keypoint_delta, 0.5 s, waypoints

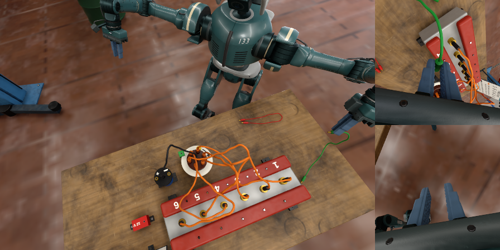R -388 612 690, -19 92 -33, -86 1 51, 23. L 486 597 248, -34 88 -34, -30 -44 -85, 10. Base. Camera 1711, -6 90 43, 100 7 0

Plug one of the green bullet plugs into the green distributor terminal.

R500500500 L420449561507495489512490463 B500500500
